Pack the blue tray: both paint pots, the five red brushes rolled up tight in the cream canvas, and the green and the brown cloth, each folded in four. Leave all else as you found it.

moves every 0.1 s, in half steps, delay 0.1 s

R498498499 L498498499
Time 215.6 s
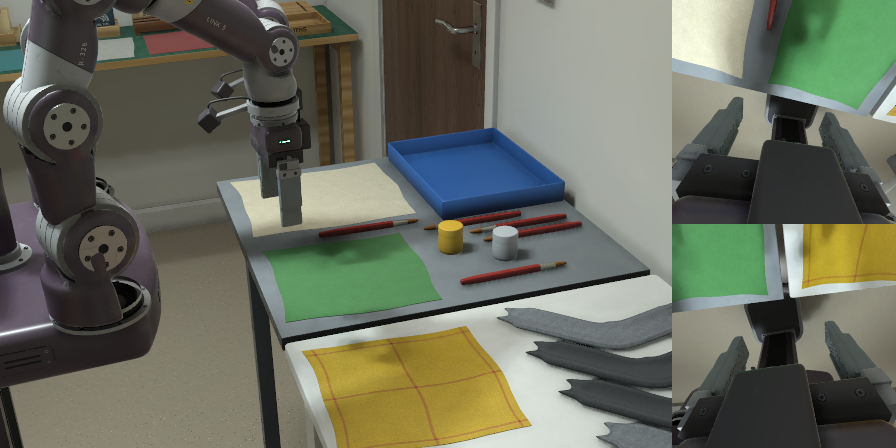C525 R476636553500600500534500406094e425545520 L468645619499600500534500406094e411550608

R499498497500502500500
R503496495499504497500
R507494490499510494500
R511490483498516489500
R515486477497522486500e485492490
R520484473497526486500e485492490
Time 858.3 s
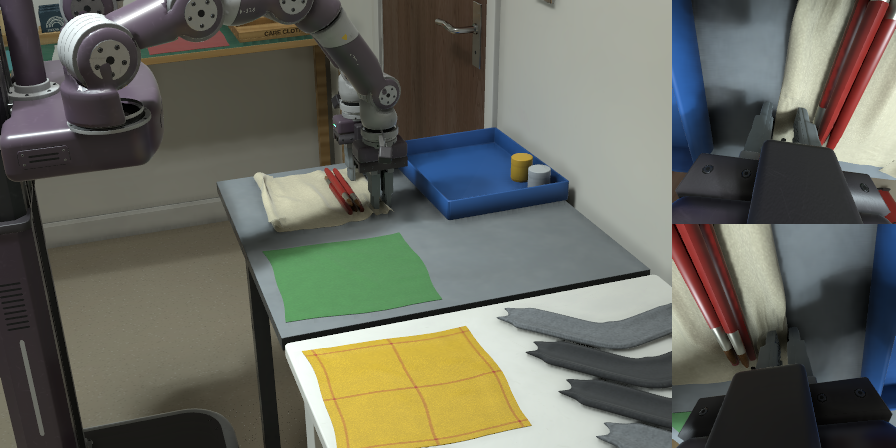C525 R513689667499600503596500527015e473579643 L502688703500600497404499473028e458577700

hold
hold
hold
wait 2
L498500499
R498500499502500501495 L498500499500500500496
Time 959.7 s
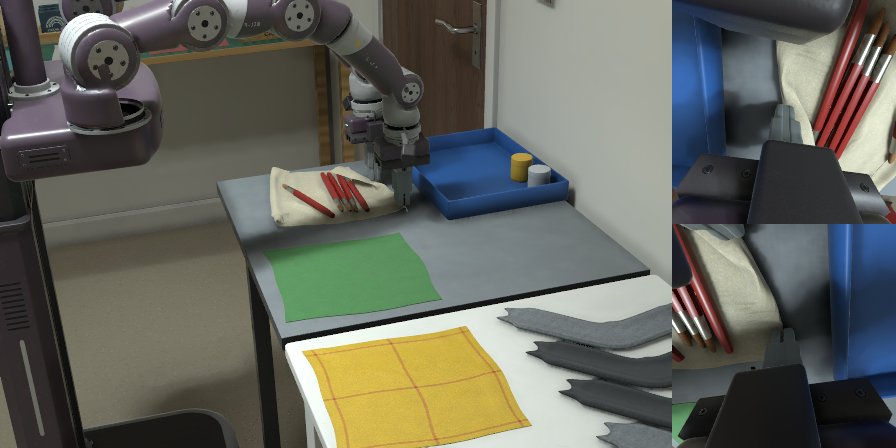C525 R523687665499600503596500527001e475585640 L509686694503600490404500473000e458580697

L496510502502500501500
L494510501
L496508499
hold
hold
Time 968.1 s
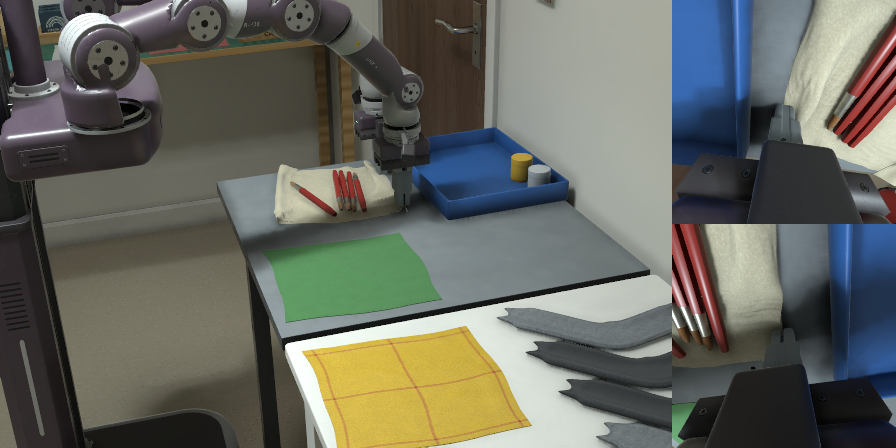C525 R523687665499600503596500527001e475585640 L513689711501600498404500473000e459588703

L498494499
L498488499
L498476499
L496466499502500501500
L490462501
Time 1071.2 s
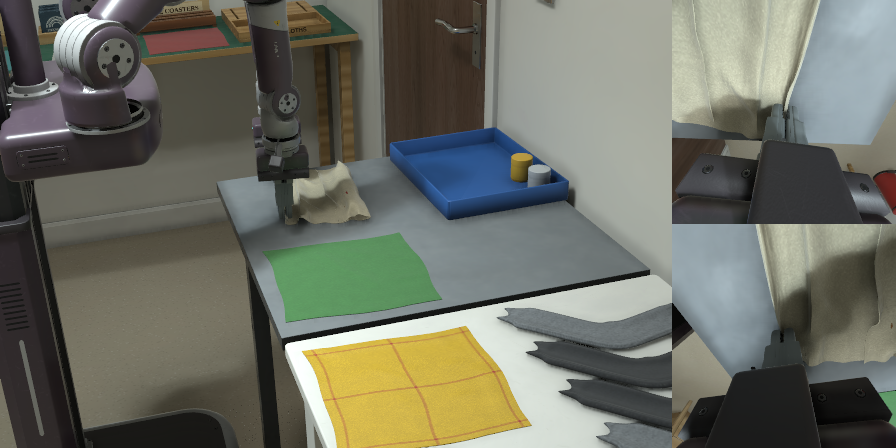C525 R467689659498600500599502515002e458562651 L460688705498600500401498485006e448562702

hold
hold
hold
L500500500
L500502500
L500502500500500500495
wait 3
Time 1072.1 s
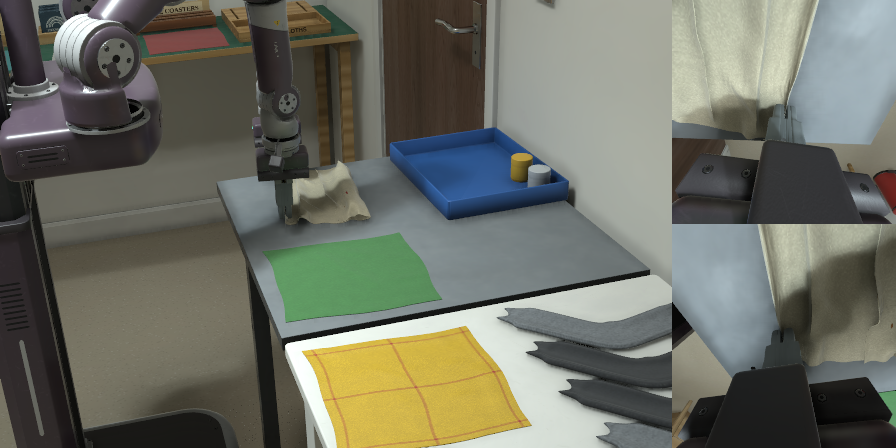C525 R467689659498600500599502515002e458562651 L460688705498600500401498485002e448562702

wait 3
R500498500 L498498499
R501492498499500502500 L498494499
R501484498 L499484497499500502500
R501476498499502504500 L501476496498500503500
R502472497498502506500 L501472496498500506500
R503470495497500508500 L502470494499500509500
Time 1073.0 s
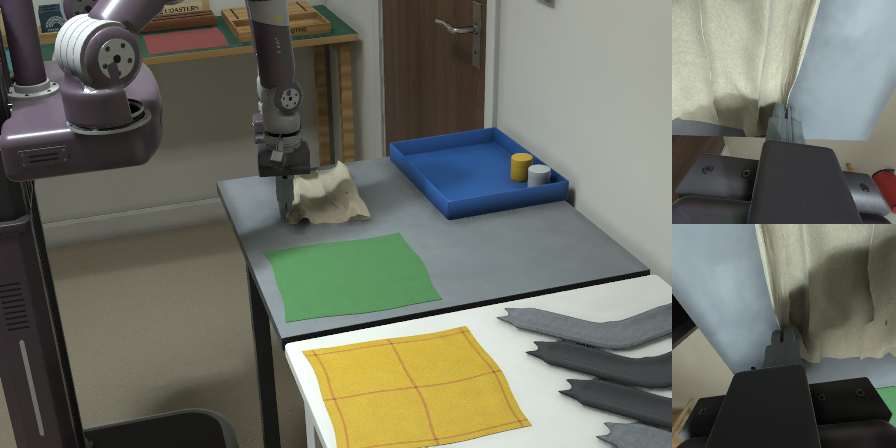C525 R467685659496600499599504514002e458559649 L460685704496600499401496485002e447559702

R506468494499498509500 L504470493499500509500
R509468494499498509500 L506470494499498509500
R510470495500500507500 L509470497498498506500
R510470495498500506500 L510472495498498506500
R512472493498498506500 L512474496498498506500
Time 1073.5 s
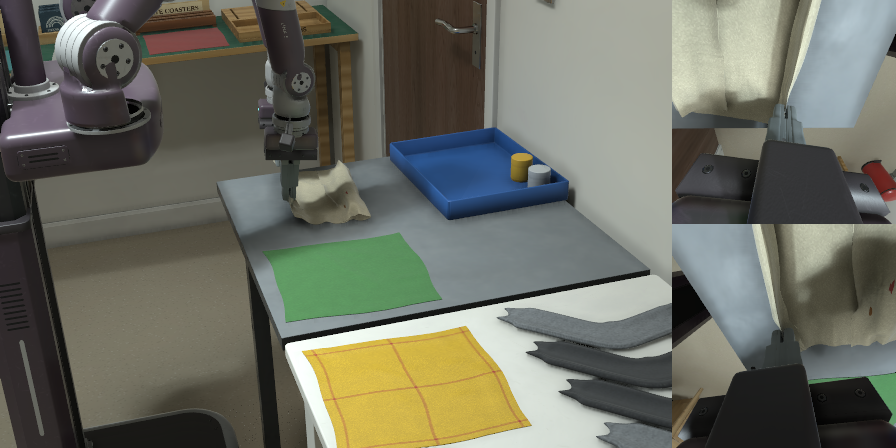C525 R470677658489599499598511515002e458553645 L462678703489599498402489484002e445554701

R515472495501498506500 L515474495497498505500
R518472495501498506500 L515474495497500505500
R518474495501498506500 L515474495498498503500
R518476495 L517476496498498503500
R518476498499500504500 L518478498498498503500
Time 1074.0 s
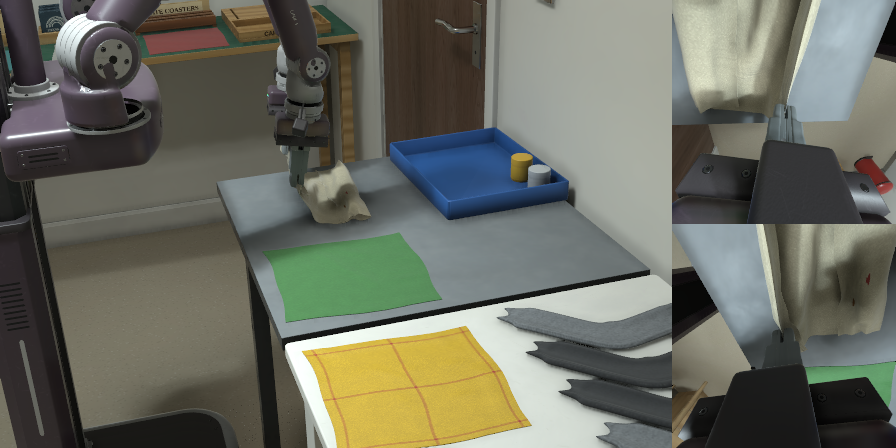C525 R474670657484599499597516517002e459549641 L466671702485599496403485483002e445551701

R522476500 L520480499
R524480499501498503500 L521480497499498502500
R524480499 L523480498499498502500
R524482499502498501500 L523482498499498502500
R524482499 L522484500497498501500
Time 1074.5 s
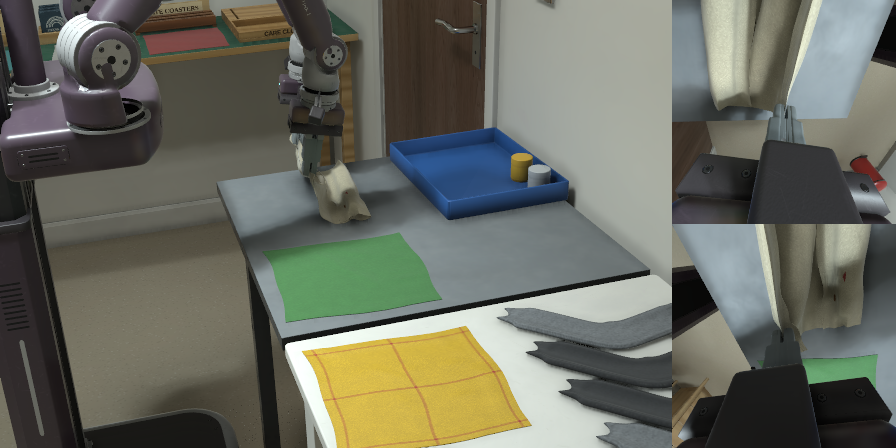C525 R481665657482598499597518518002e461548638 L472666702483598494403482482002e445550701

R525484502502500501500 L523486501497498501500
R527486503 L525488502
R528488504 L527488503
R529490502500498500500 L527490503
R528492504 L527492503
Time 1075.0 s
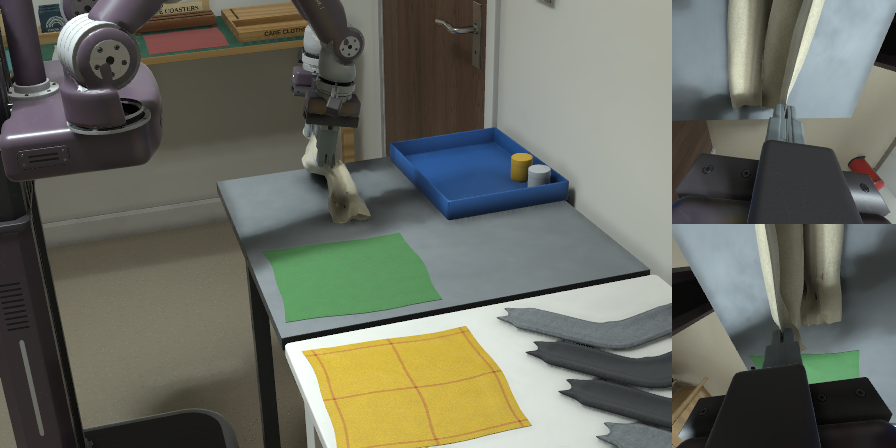C525 R488662657481598500596519518002e463549637 L479663703483598493404481481002e447552701

R527492503 L525492502
R524494504 L521494501
R517494504 L513496502
R509496501 L509496501
R503498499
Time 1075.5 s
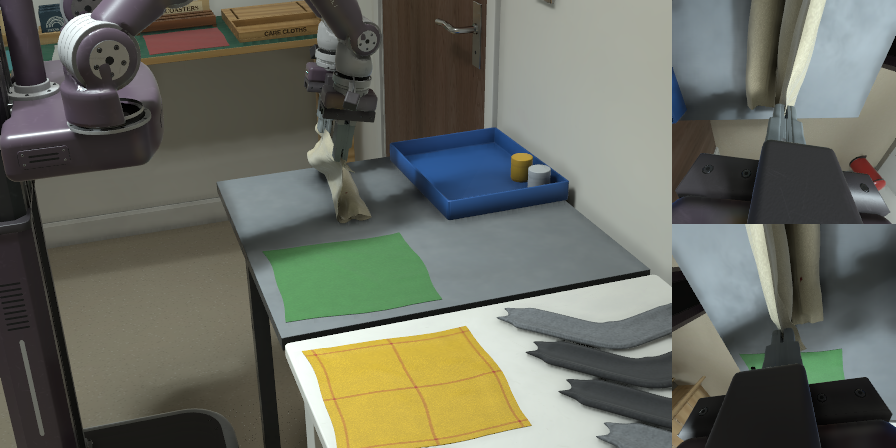C525 R495660658481598499596519519002e465551637 L485662704483598493404482481002e449554701

L500498500
R497498501
hold
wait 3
R500498500 L500496500
R503496499501500498500 L503494499501500498500
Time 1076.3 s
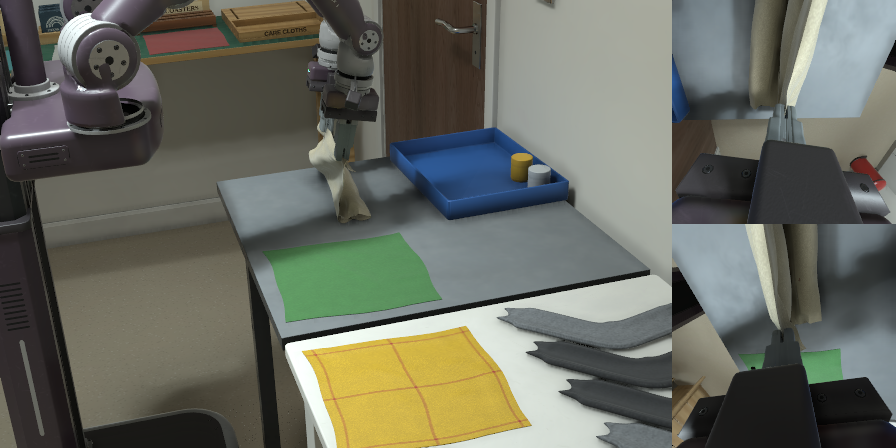C525 R495660658481598499596519519002e465551637 L486662704483598493404482481002e449554701

R509496501501500496500 L509492501501500496500
R512494503503500492500 L512488503502498494500
R514494504504500491500 L516486505501498491500
R517494504502500489500 L518484505502500489500
R518496505501500491500 L519488503502500489500
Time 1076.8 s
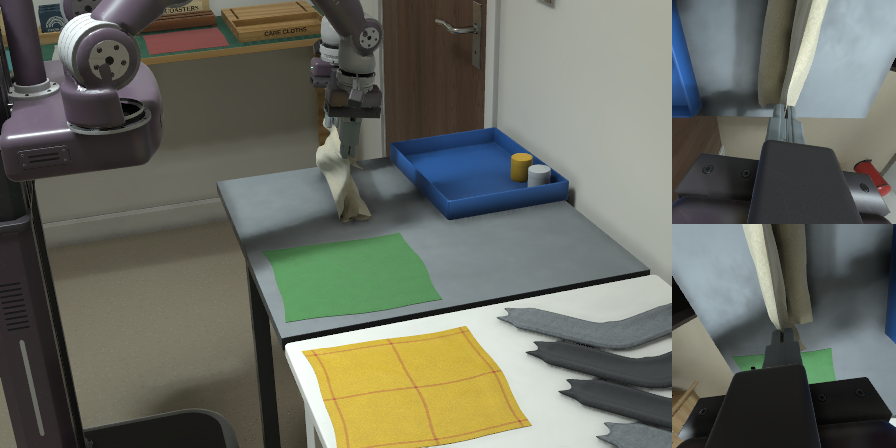C525 R499659659487599501597512519002e465550636 L490659705489599494403488480002e448552702

R520496506502500489500 L521492504504500491500
R520500506502500489500 L522498507503500492500
R520502506501500491500 L520500506501500491500
R518504505502500494500 L518502505501500491500
R517504504502500494500 L518504505503500492500
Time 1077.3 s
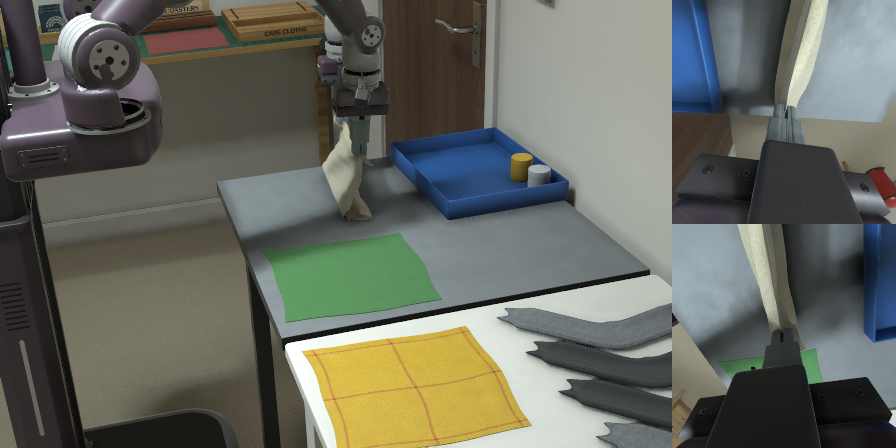C525 R504660661494600503598505519002e465551637 L495659706496600496402496480002e448553702

R512504503502500494500 L512504503
R506502502 L507502500499500497500
L503500499499500497500
R498498499
hold
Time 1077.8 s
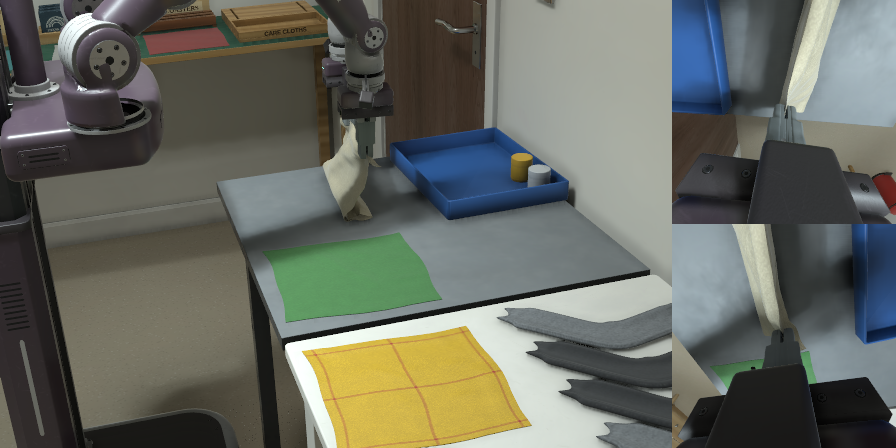C525 R506661662497600503598502519002e465552637 L498660707499600496402498480002e449554702

hold
R502500501 L500498500
R504500501 L503500502
R511502502499500497500 L508502503
R514504504 L514504504501500498500
R518506505502500497500 L518506505
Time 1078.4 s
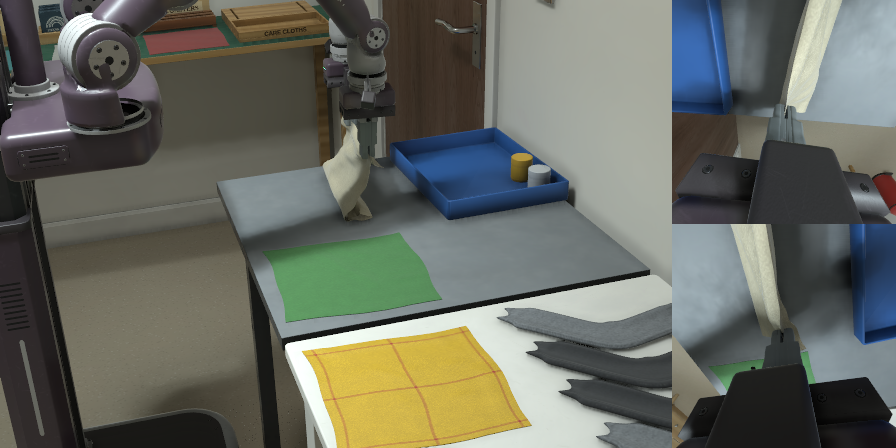C525 R508661662498600503598502520002e466554637 L499660707499600496402498480002e449555702

R520508506502500497500 L518508505
R520510506 L518510505499500497500
R518510505499500497500 L518512505
R517512504 L518512505
R517514504 L517514504501500498500
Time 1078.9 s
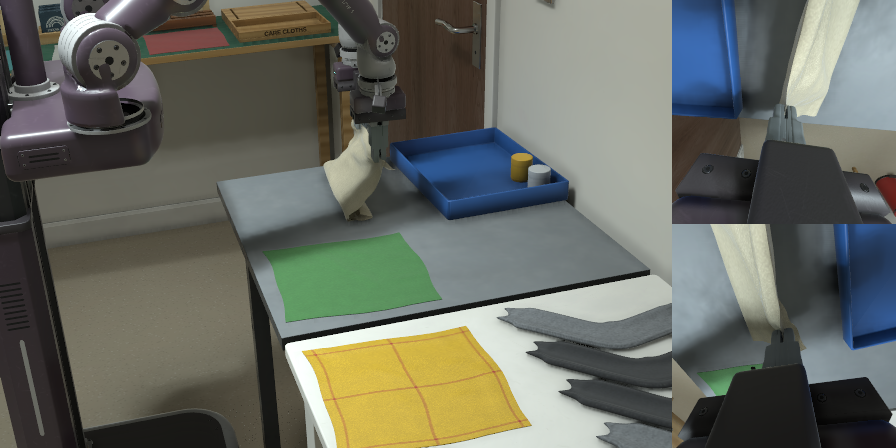C525 R514664664500600503598500520002e469559638 L505663709500600496402499480002e452561703

R515516503 L517516504
R515516503 L517516504
R514516504 L514518504
R512516503 L511518505
R511518502 L509520504
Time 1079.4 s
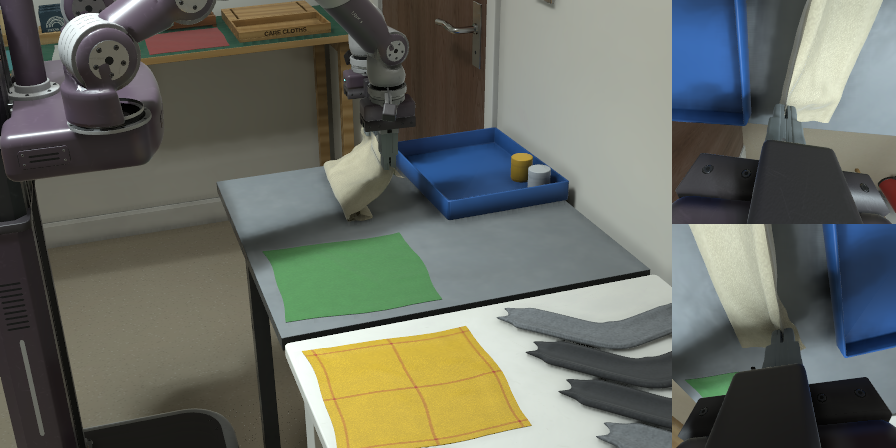C525 R518669665500600503598500520002e471565639 L509668710500600497402500480002e455568704

R511520502501500498500 L511520502
R509520504 L509520501501500498500
R508520503502500497500 L509520501
R506518502 L506518502501500496500
R504516501 L504516501
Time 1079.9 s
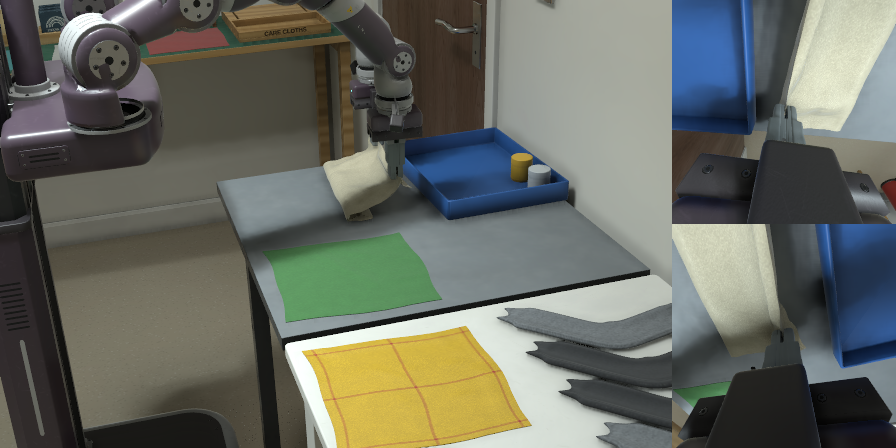C525 R521675666501600504598499519002e473571639 L512674711501600497402500480002e457574704

R503510499 L502512501
R502506501499500497500 L500508500
L500502500
hold
hold
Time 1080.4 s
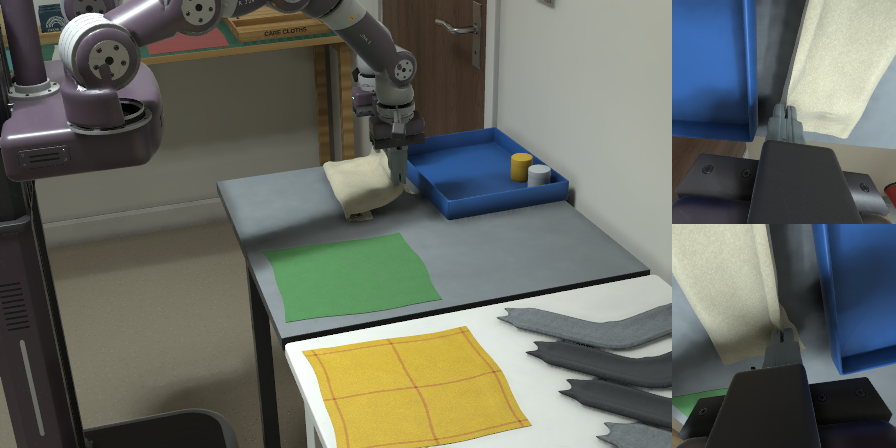C525 R522677666502600504598497520002e473573640 L513677711502600497402502480002e457576704

hold
R498500499
R498502499 L498502499
R499506497 L500508500
R501510498 L500512500
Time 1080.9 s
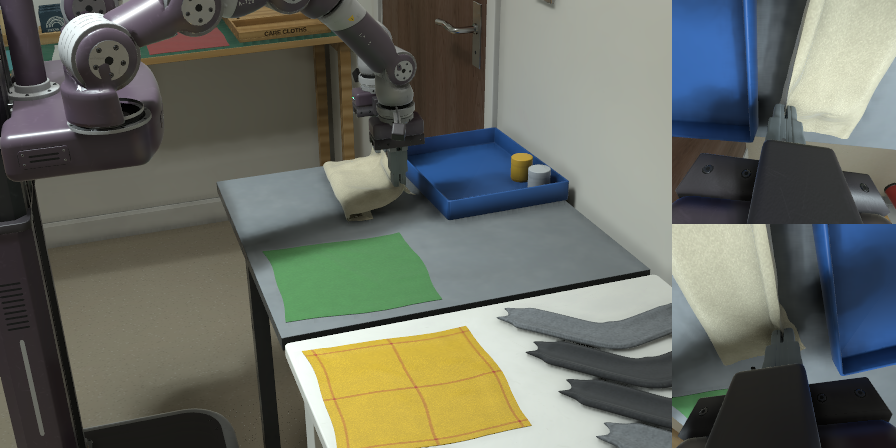C525 R522678666502600504598498519002e474574640 L513678711502600497402502480002e457577704

R500514500 L500514500
R500514500501498503500 L500514500
R498516499 L500516500
R498516499500500500500 L500516500
R497516498 L498514499499500497500
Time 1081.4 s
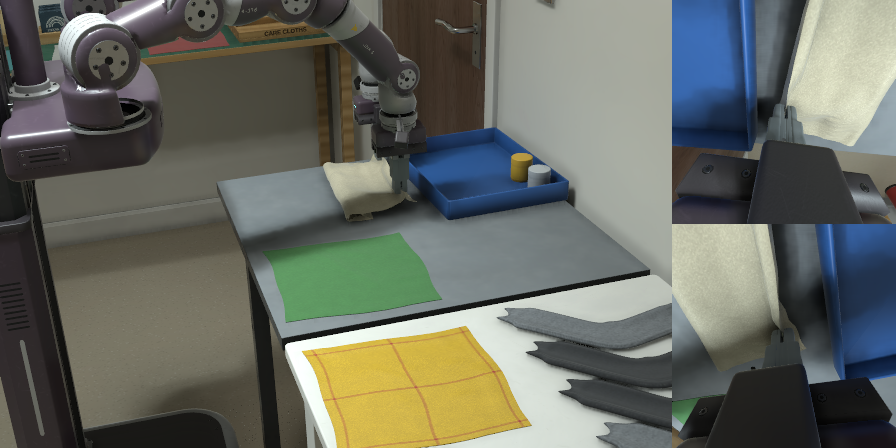C525 R522682666500600504598499520002e474579640 L514682712502600497402501480002e458582704

R496514499501500496500 L494514498
R492514497 L492514497
R491514496 L489514498501500498500
R489512495 L488512497
R489508495 L491508496
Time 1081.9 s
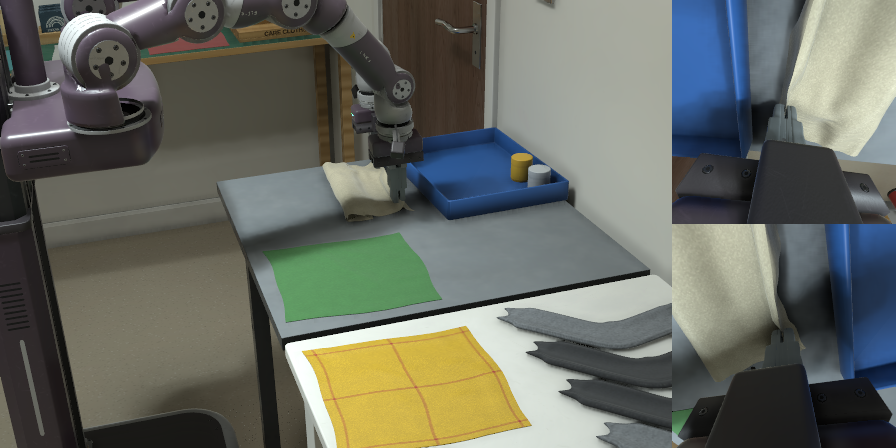C525 R521686665502600504598497520002e474580640 L512686711504600497402503480002e458583704

R489504498 L491504496
R494502498 L492502497
hold
hold
hold
R498498499500500500510 L498498499500500500510
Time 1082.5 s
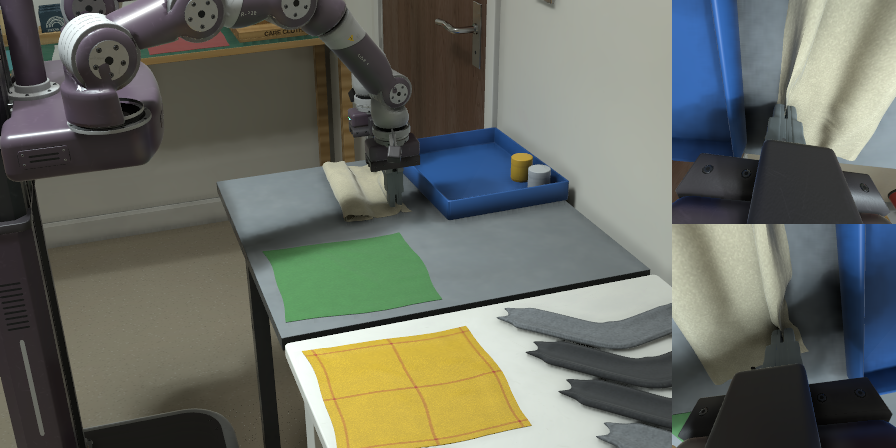C525 R520687665502600504598497520002e474580640 L511687711504600497402503480002e458583704

R498498499500500500504 L497498501500500500504
R500498500500500500497 L500498500500500500505
R502498501 L502498501
R504498501501500498510 L504498501501500498514
R507496500 L506496502
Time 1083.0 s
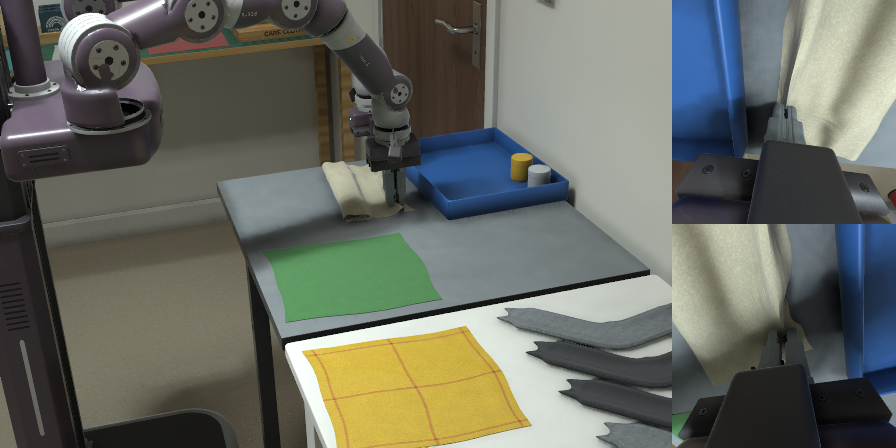C525 R520688665502600504598497520016e474581640 L512687711504600497402503480002e458584704

R507494500500500500506 L507494500500500500520
R506490502 L506490502
R502488501 L504486501500500500505
R500482500 L500482500
R498484499 L497484498
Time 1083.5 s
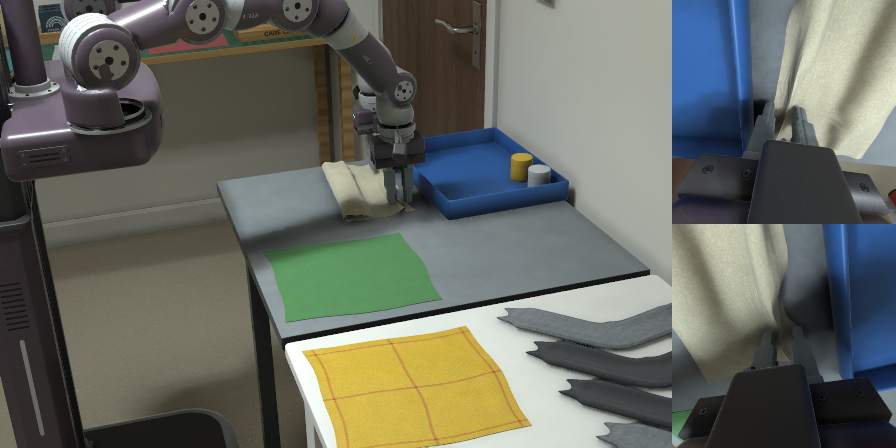C525 R522686666502600504598497520021e475580640 L514685711504600497402503480024e458583704

hold
R497496498500500500503 L498496499
hold
R498498499
hold
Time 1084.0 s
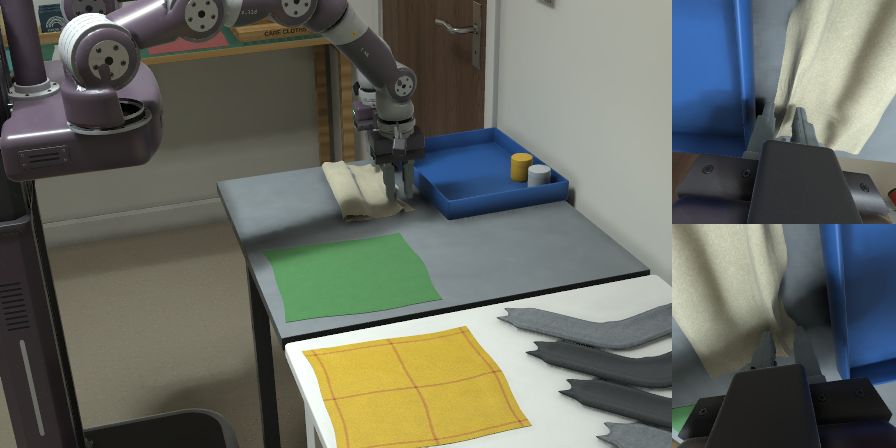C525 R522684665502600504598497520024e474579640 L513684711504600497402503480024e458582704

hold
R497494498 L494494501500500500503
R493490496500500500506 L493490503500500500507
R492484490497500501500 L490484505
R490480486497500501507 L486480507502500501506
R484478485497500501500 L480480509502500504500
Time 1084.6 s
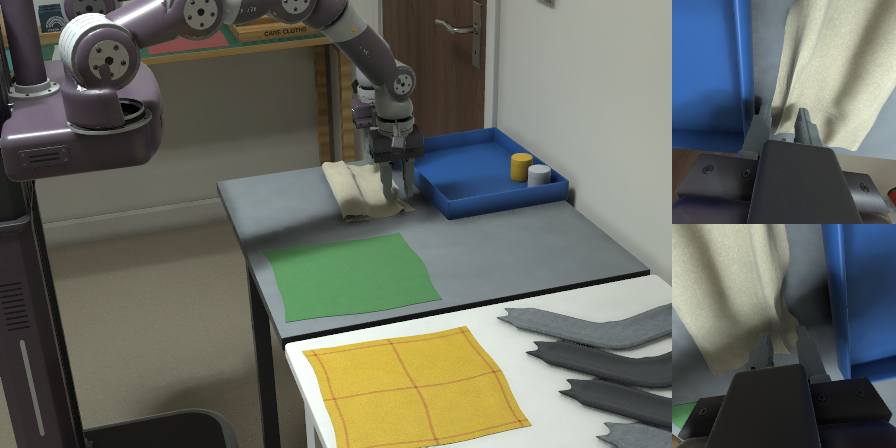C525 R521682664502600503598497520037e474576639 L512682712504600497402503480037e457579705

R478482483497502501506 L473482509502500504506
R474488481 L468488505
R471494479499500502506 L465492503502500501506
R468496479 L463496502
R468496479499500502505 L462496504502500501506
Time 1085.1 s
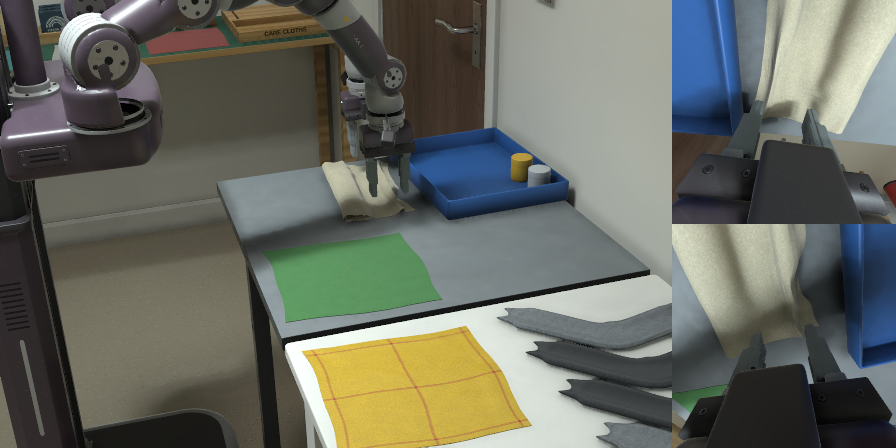C525 R515679660501600502598498520049e472568638 L505679714502600499402502480049e455571706

R468496479 L462496504
R468496479497500501506 L462496504499500502505
R468496479 L463496505
R468496479499500502505 L463498505502500501505
R470498480499500502500 L466498501502500501500
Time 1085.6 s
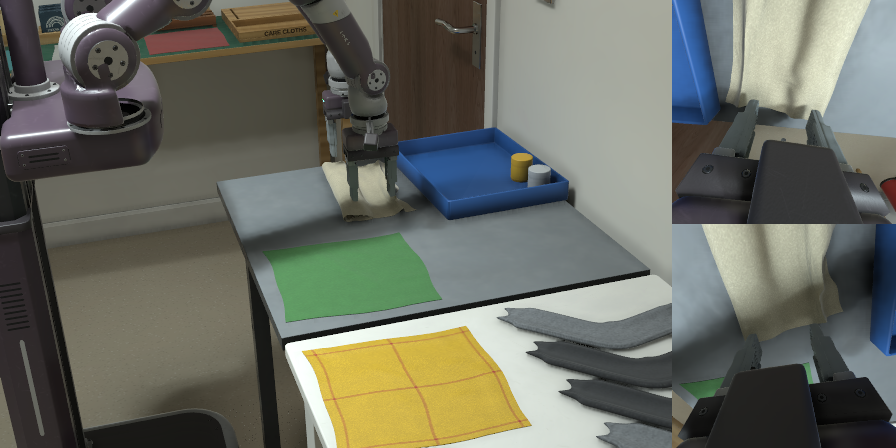C525 R507679654501600501598499520065e470563636 L496679715501600499402501480065e452566707

R476498482 L469498499
R483498486 L478496500
R488498492 L484498502
hold
R497498498
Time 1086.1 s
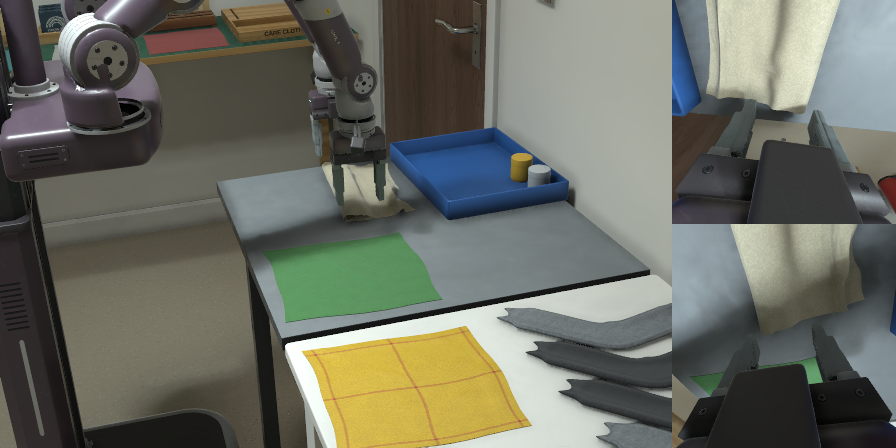C525 R503678651500600500598500520065e469561635 L490678715501600499402501480064e451563707

L498498499502500501500
hold
hold
hold
R497500501
R497502501 L498502499
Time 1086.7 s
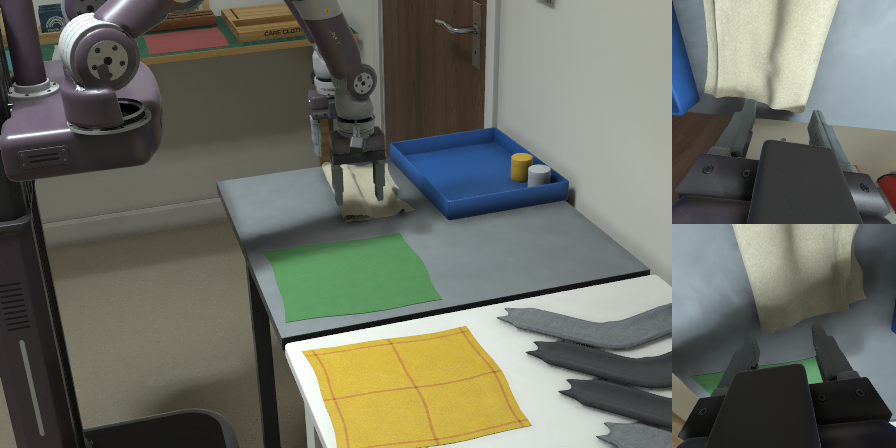C525 R503678651500600500598500520065e469561635 L490678715500600500402500480064e451563707

R498506499 L497506498
R498508499 L496508499
R498510499 L496508499
R497510498 L496510499
R497510498 L494510498
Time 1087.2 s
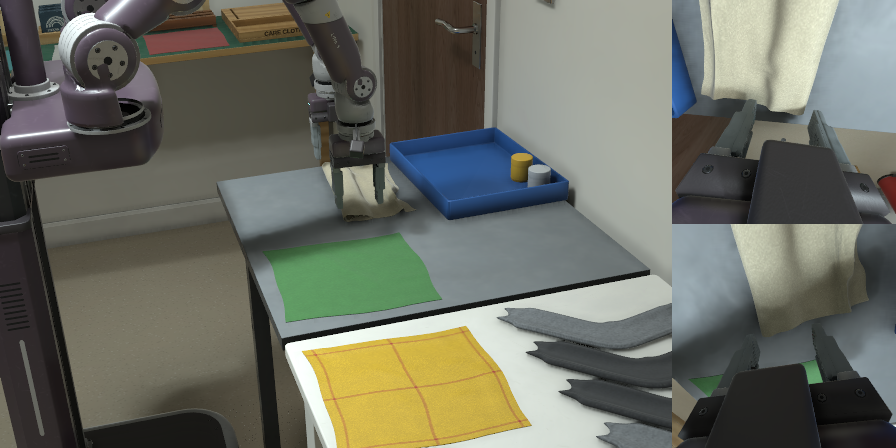C525 R502681651500600500598500520065e470563636 L489680715500600500402500480064e451565707

R498510499 L497510498
R498510499 L497510498
R498510499 L497510498
R498510499 L497508501
R498510499 L497510501
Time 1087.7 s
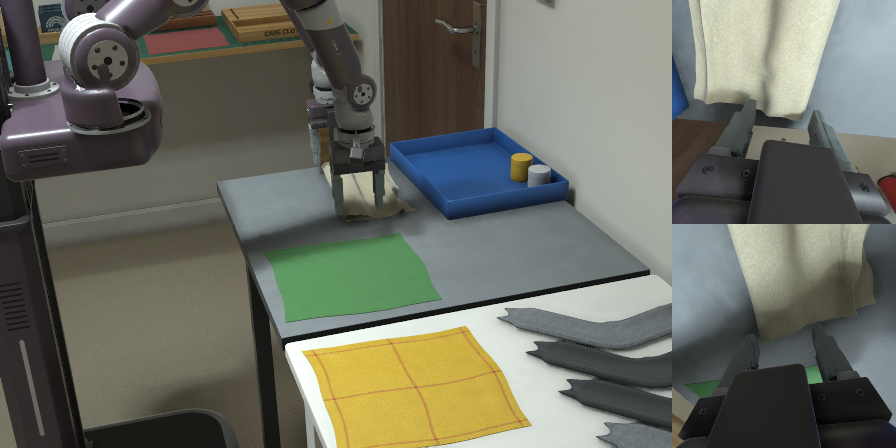C525 R502684651500600500598500520065e471565636 L489684715500600500402500480064e452567707

R498510499 L498510499
R498510499500500500500 L498510499
R498510499 L498510499
R498510499 L498510499
R498508499 L498508499
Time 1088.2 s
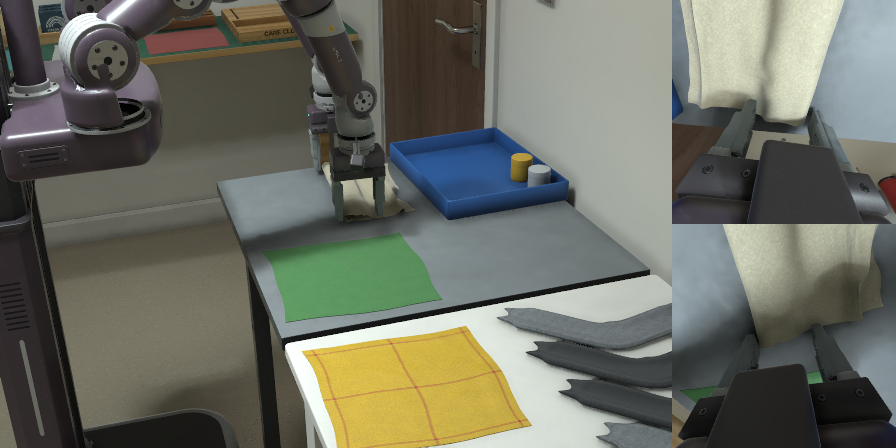C525 R502687651500600500598500520065e472568636 L489687715500600500402500480064e453570707

R498504499 L498504499
L498502499
R498500499
hold
hold
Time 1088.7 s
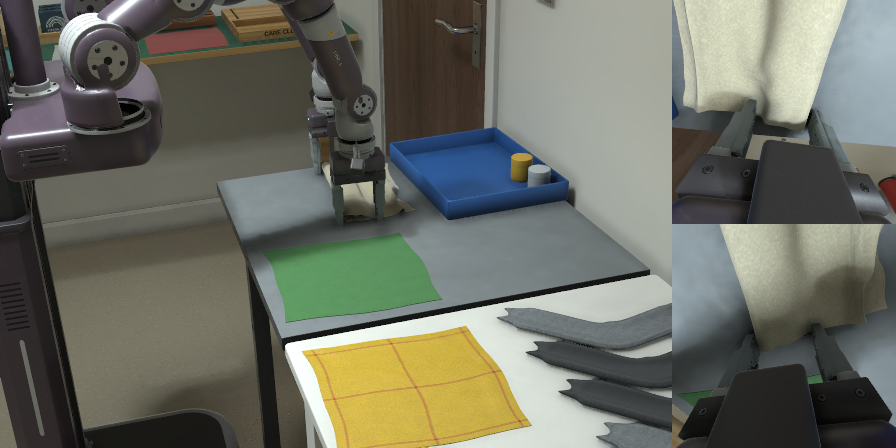C525 R502688651500600500598500520065e472569637 L489688715500600500402500480064e453571707

R498498499500500500495 L498498499500500500495
R497498501
R499498502500500500494 L497500501500500500494
hold
L498498499
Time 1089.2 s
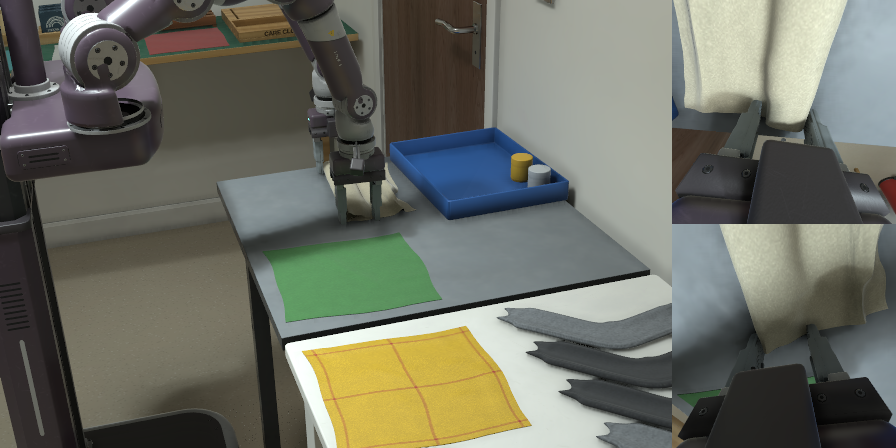C525 R502688651500600500598500520053e472569637 L489688715500600500402500480053e453571707

hold
hold
hold
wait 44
R498498499500500500493 L498498499500500500493
hold
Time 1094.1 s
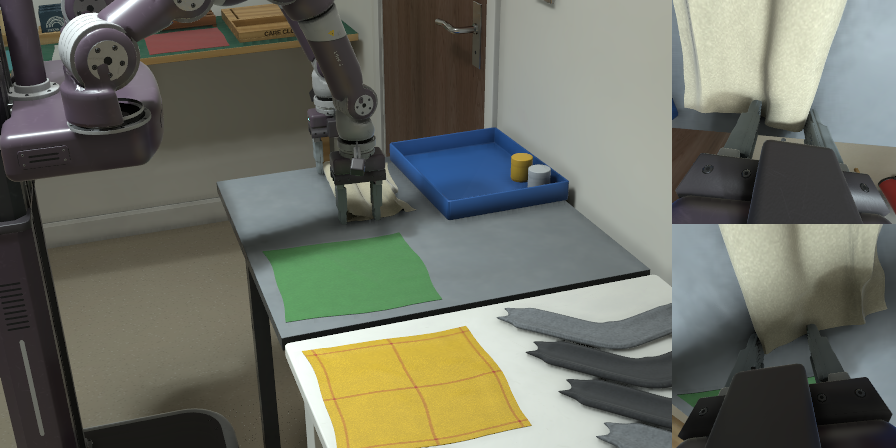C525 R502688651500600500598500520050e472569637 L489688715500600500402500480052e453571707

hold
L497498501500500500497
hold
hold
hold
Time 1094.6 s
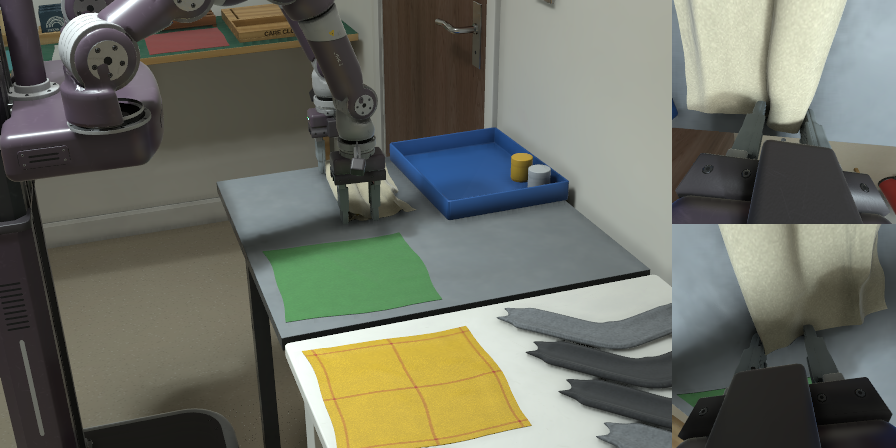C525 R502688651500600500598500520046e472569637 L489688715500600500402500480043e453571707

hold
hold
L498498499500500500503
hold
L500498500500500500497
hold
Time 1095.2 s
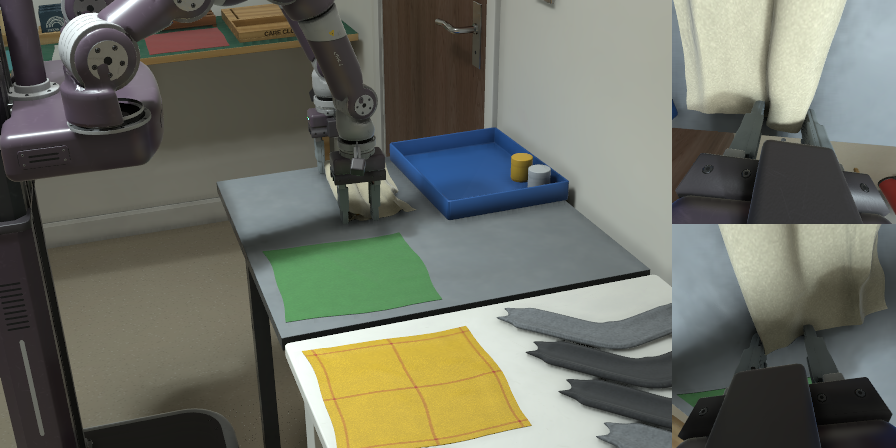C525 R502688651500600500598500520046e472569637 L489688715500600500402500480043e453571707

L498498499500500500503
hold
hold
hold
hold
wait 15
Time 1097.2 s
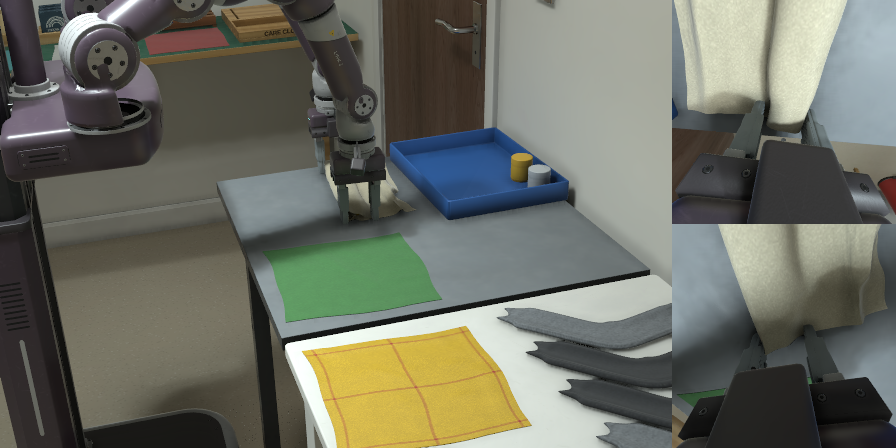C525 R502688651500600500598500520046e472569637 L489688715500600500402500480046e453571707

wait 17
R497498501500500500493 L498498499500500500493
hold
R498498499
hold
hold
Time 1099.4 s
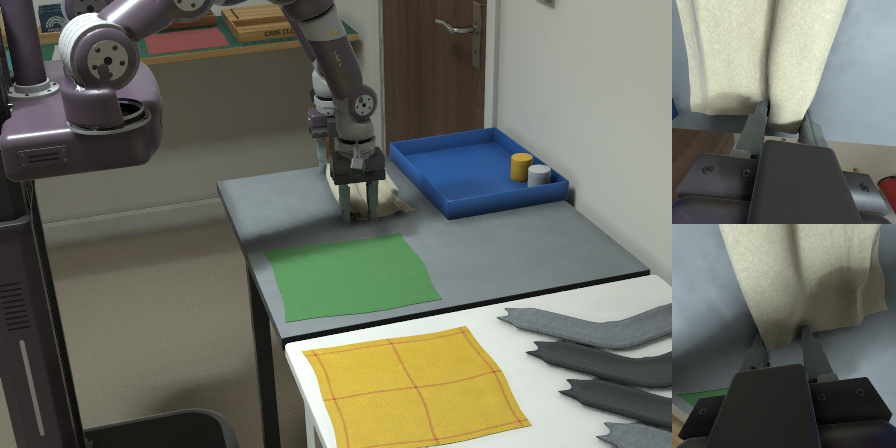C525 R502688651500600500598500520039e472569637 L489688715500600500402500480039e453571707

hold
hold
hold
hold
hold
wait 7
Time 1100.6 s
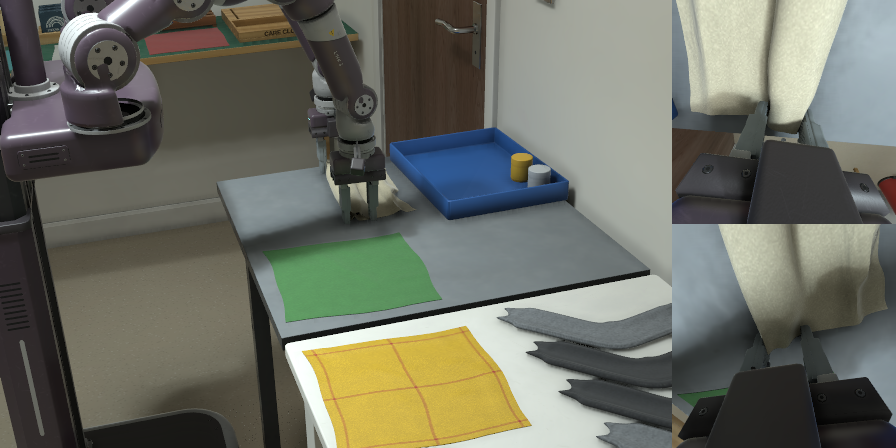C525 R502688651500600500598500520039e472569637 L489688715500600500402500480039e453571707

hold
hold
hold
hold
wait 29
R498498499500500500493 L498498499500500500493
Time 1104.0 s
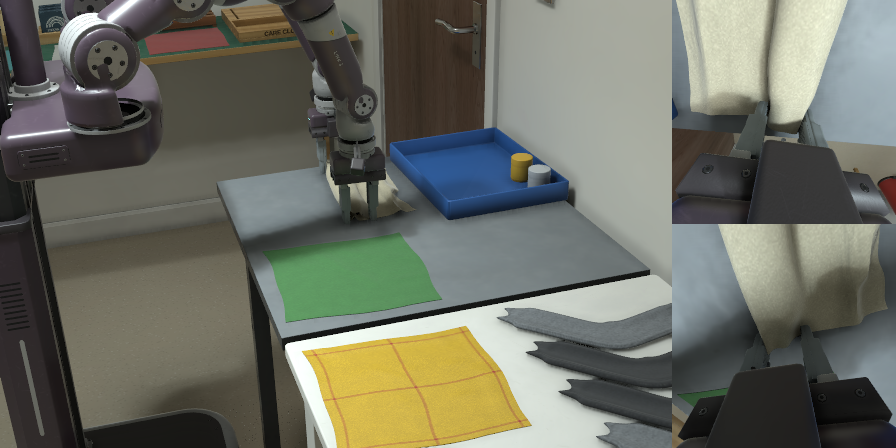C525 R502688651500600500598500520039e472569637 L489688715500600500402500480039e453571707

hold
hold
R498498499500500500497
hold
hold
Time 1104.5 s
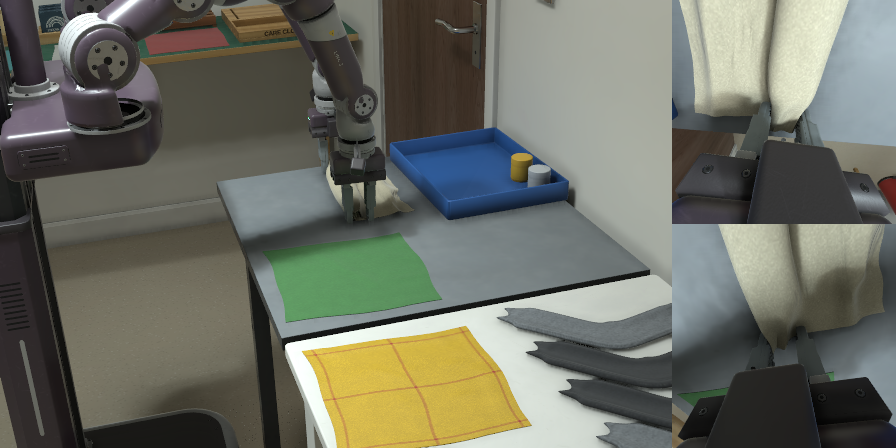C525 R502688651499600500598501520029e472569637 L489688715499600500402499480032e453571707

hold
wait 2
R497498501500500500503
hold
R498498499500500500497
hold
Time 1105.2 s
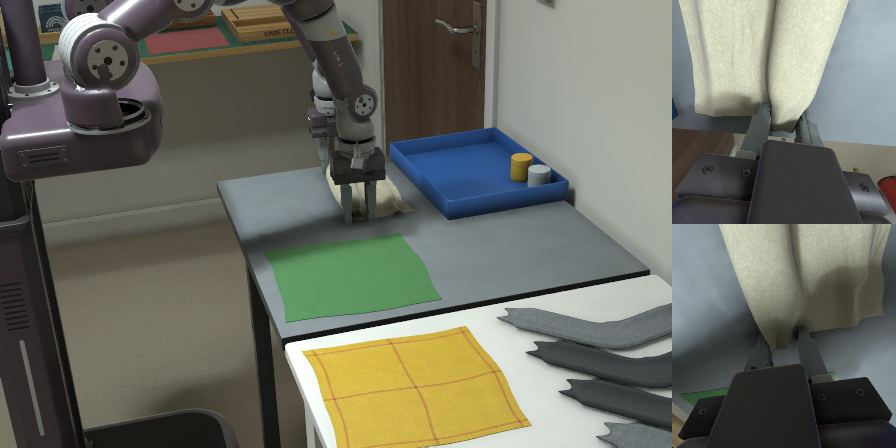C525 R502688651499600500598501520032e472569637 L489688715499600500402499480032e453571707

hold
hold
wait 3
R498498499501500498503
hold
hold
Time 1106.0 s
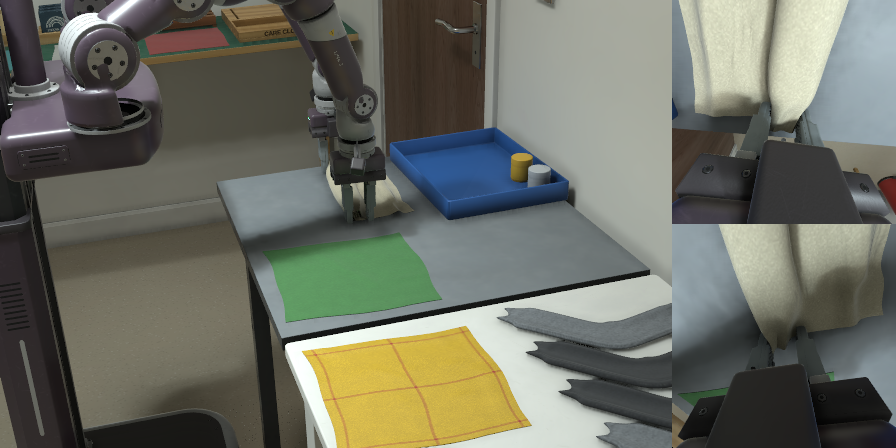C525 R502688651500600500598500520032e472569637 L489688715499600500402499480032e453571707

R498498499500500500497
hold
hold
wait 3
R497498501500500500503
hold
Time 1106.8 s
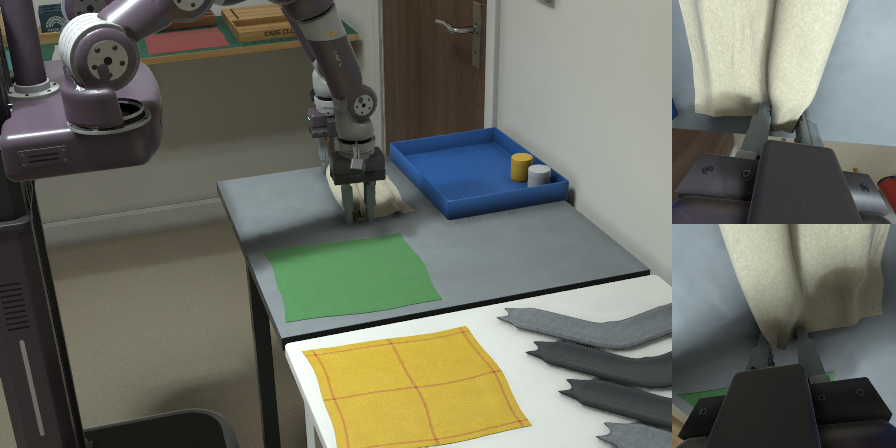C525 R502688651500600500598500520029e472569637 L489688715499600500402499480032e453571707

hold
R500498500500500500497
hold
hold
hold
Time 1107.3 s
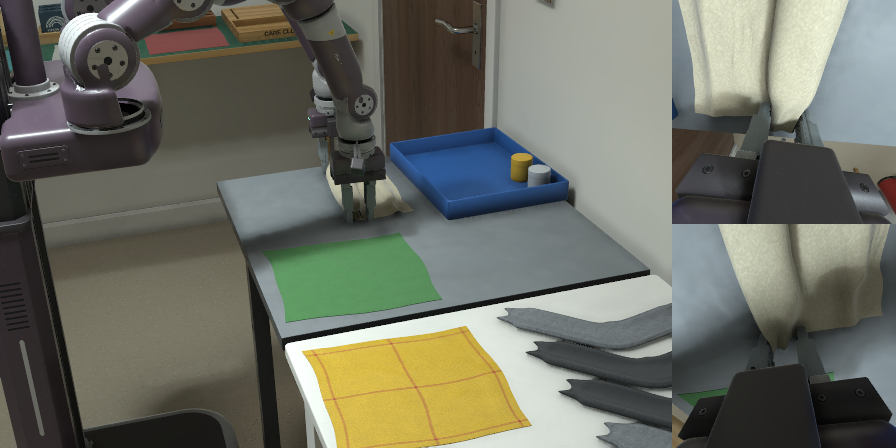C525 R502688651500600500598500520029e472569637 L489688715499600500402499480032e453571707

hold
hold
R498498499500500500503
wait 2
R498500499500500500497
hold
R498498499
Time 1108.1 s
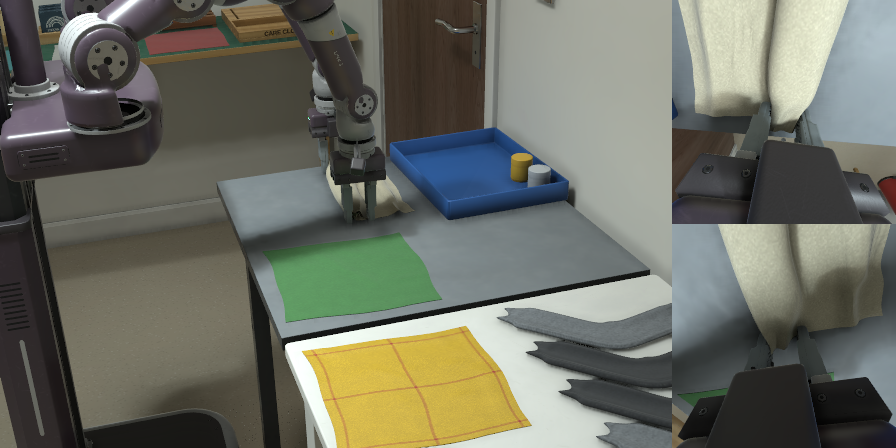C525 R502688651499600500598501520029e472569637 L489688715499600500402499480032e453571707

hold
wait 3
R498498499500500500503
hold
hold
R498498499500500500497
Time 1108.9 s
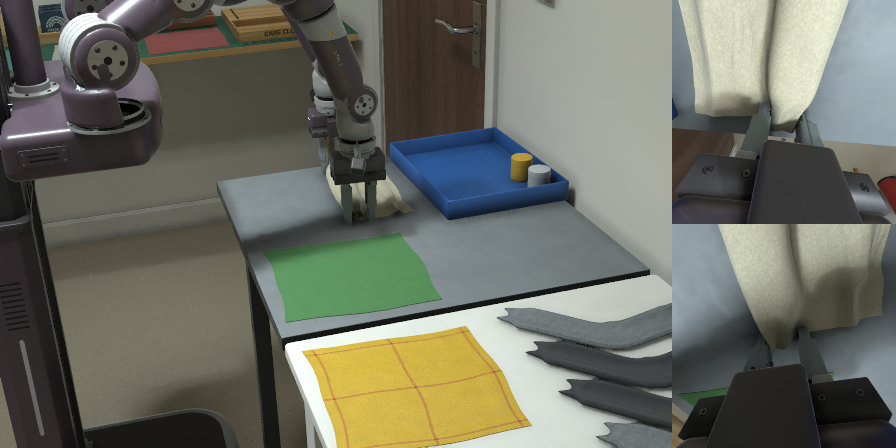C525 R502688651499600500598501520032e472569637 L489688715499600500402499480032e453571707

R498498499500500500493 L498498499500500500493
hold
R498498499500500500497
hold
hold
